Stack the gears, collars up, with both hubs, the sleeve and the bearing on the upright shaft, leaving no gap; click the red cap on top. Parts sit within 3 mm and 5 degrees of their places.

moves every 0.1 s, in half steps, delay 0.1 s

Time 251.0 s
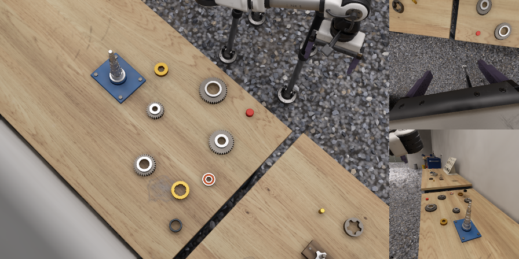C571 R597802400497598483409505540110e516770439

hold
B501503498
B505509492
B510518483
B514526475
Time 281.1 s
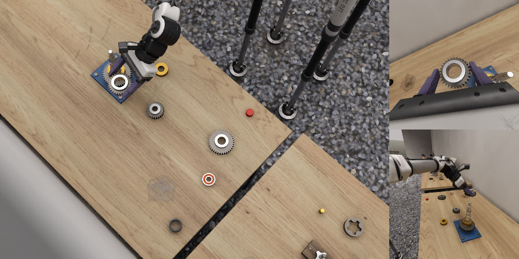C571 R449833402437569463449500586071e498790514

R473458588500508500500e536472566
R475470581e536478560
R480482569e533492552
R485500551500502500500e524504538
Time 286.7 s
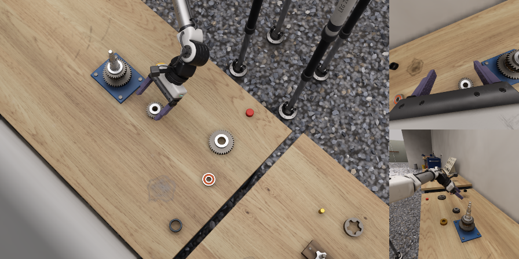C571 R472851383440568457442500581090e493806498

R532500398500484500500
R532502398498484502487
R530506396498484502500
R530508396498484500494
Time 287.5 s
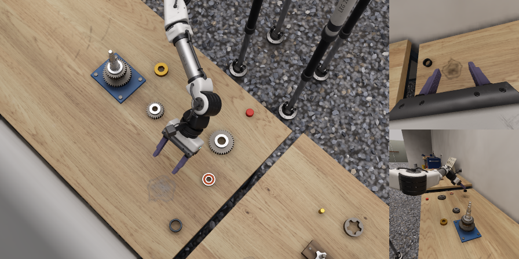C571 R486853339450567444426500567066e493809459

R526528399500490500500
R524530403498490500500
R521532415498492500500
R516532431
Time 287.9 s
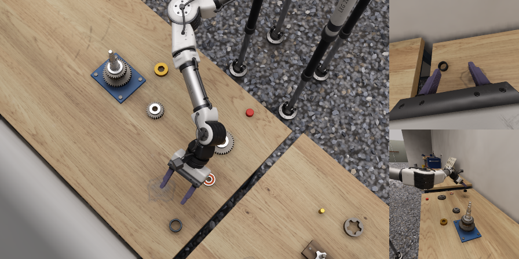C571 R492858317455566440421500561066e499812441

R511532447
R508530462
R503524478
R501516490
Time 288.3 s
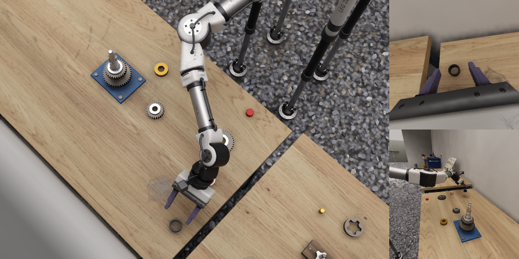C571 R495865304456566439420500559066e506815429

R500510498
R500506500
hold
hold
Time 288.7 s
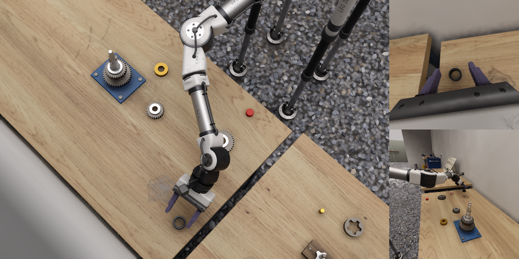C571 R495867303456566439420500559066e508816428

hold
R498512494
R495528488
R493544486
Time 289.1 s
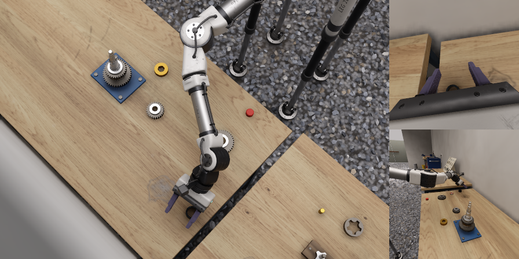C571 R495868303456566439420501559066e508817428

R495550486
R496546492500500502500
R498534496500500502462
R498520500
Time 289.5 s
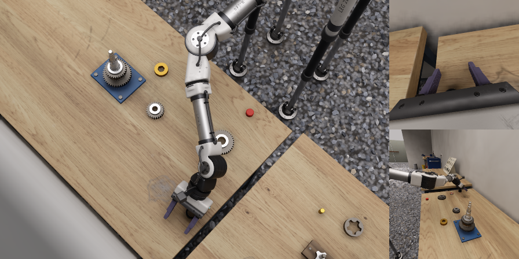C571 R494878300455566439419500559066e512822424

R500510500
hold
hold
hold
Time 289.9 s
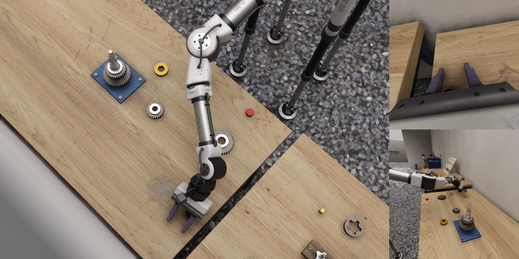C571 R493881300455566439420500559039e513823424

hold
hold
hold
R504488502
R510474507500498500531e488480507
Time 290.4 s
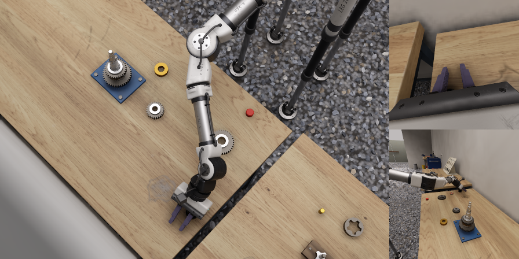C571 R493880300455566439420500559028e513823424

R521460519
R532456532502498498538
R542460537502496498500
R542466535502496498500
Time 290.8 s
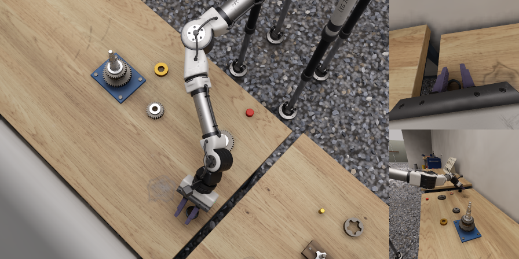C571 R499872305456566439419500558034e508819428

R536476532502496498500
R526482526
R519490517
R511494513
